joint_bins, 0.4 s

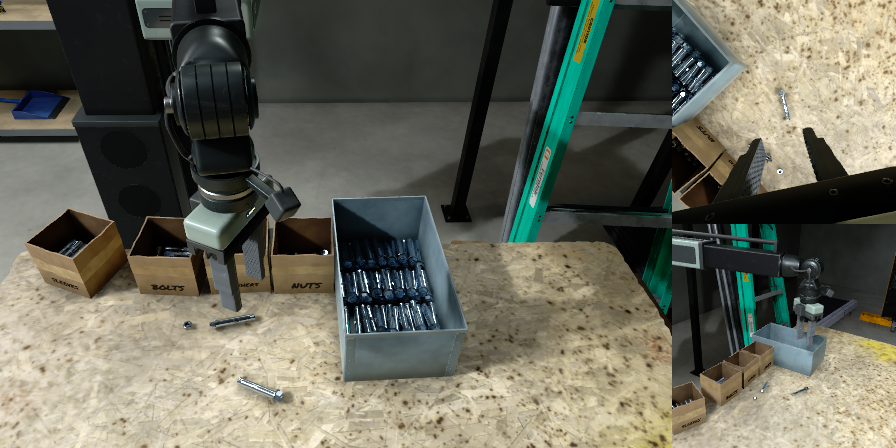R joints 80 265 0 -90 -54, 183 -773 244, -1 0 -100, -44 -90 0, 46. Torso joints 800. Camera 277 -1212 733, 4 75 -66, 100 -4 1

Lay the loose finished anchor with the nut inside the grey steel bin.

128 128 128 128 128 107 96
